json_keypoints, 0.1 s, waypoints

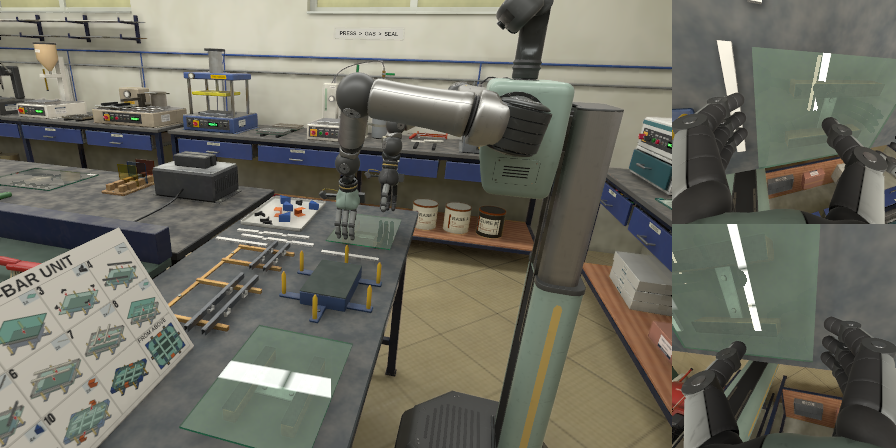R 436 -322 947, -2 25 -97, 4 -97 -25, 90, tips 0 -55 145, 23 53 147, 0 53 147, -23 53 147. L 510 -80 946, 0 -25 -97, 3 -97 25, 90, tips 0 55 145, 23 -53 147, 0 -53 147, -23 -52 147. Base. Camera 162 1193 1456, 28 -89 -36, -95 -31 3
{"right": {"points": [438.3, -352.5, 1062.6, 434.1, -268.8, 960.6, 438.0, -375.1, 932.6], "thumb": [0.0, -54.9, 145.1], "index": [23.0, 52.8, 146.6], "middle": [0.0, 52.8, 146.6], "ring": [-23.0, 52.8, 146.6]}, "left": {"points": [509.6, -49.3, 1062.3, 511.8, -132.8, 960.1, 508.0, -26.6, 932.3], "thumb": [0.0, 54.9, 144.8], "index": [23.0, -52.7, 146.7], "middle": [0.0, -52.7, 146.7], "ring": [-23.0, -52.5, 146.7]}, "base": [0.0, 0.0, 0.000]}

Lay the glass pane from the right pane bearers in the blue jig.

{"right": {"points": [443.1, -350.9, 1047.6, 438.9, -267.1, 945.6, 442.8, -373.8, 917.5], "thumb": [0.0, -54.8, 145.3], "index": [23.0, 53.4, 146.5], "middle": [0.0, 53.4, 146.5], "ring": [-23.0, 53.4, 146.5]}, "left": {"points": [515.9, -52.5, 1047.3, 518.1, -135.9, 945.0, 514.3, -29.9, 917.3], "thumb": [0.0, 55.1, 144.7], "index": [23.0, -52.8, 146.7], "middle": [0.0, -52.8, 146.7], "ring": [-23.0, -52.8, 146.7]}}
